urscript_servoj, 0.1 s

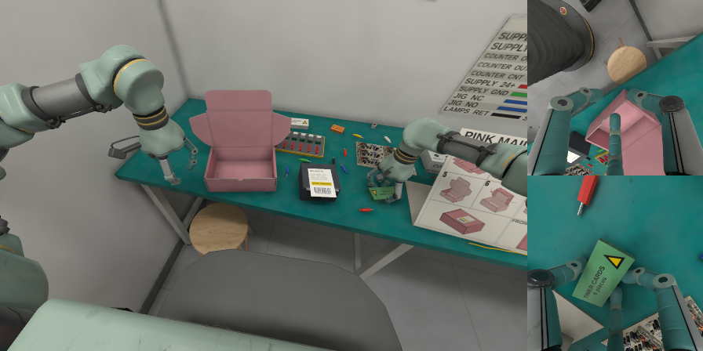R joints 84 41 -104 69 119 -86 41, 577 -330 812, -2 2 -100, 98 20 -1, 43, tips 0 -51 145, 14 10 141, -17 11 142. L joints 92 59 -81 121 -126 122 99, 407 285 989, 0 0 -100, 20 98 0, 41, tips 0 29 146, 25 -14 146, -24 -14 146. Torso joints 345. Base. Head 9 49. Camera 96 14 1376, 64 10 -76, 15 -99 0
servoj([1.4693, 0.7145, -1.8098, 1.2001, 2.0749, -1.4992, 0.7096]) # right
rq_move(178) # right
set_thumb([0.000, -0.051, 0.145]) # right
set_index([0.014, 0.010, 0.141]) # right
set_middle([-0.017, 0.011, 0.142]) # right
servoj([1.6051, 1.0263, -1.4130, 2.1113, -2.1948, 2.1323, 1.7332]) # left
rq_move(181) # left
set_thumb([0.000, 0.029, 0.146]) # left
set_index([0.025, -0.014, 0.146]) # left
set_middle([-0.024, -0.014, 0.146]) # left
set_torso([0.345])
set_base([0.000, 0.000, 0.0000])
set_head([0.1514, 0.8615])

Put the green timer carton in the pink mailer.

servoj([1.4825, 0.7483, -1.7994, 1.2611, 2.0377, -1.4593, 0.7274]) # right
rq_move(206) # right
set_thumb([0.000, -0.022, 0.141]) # right
set_index([0.010, 0.005, 0.139]) # right
set_middle([-0.014, 0.008, 0.141]) # right
servoj([1.6061, 1.0251, -1.4134, 2.1094, -2.1946, 2.1332, 1.7321]) # left
rq_move(180) # left
set_thumb([0.000, 0.029, 0.147]) # left
set_index([0.025, -0.015, 0.146]) # left
set_middle([-0.025, -0.014, 0.146]) # left
set_base([0.000, 0.000, 0.0009])
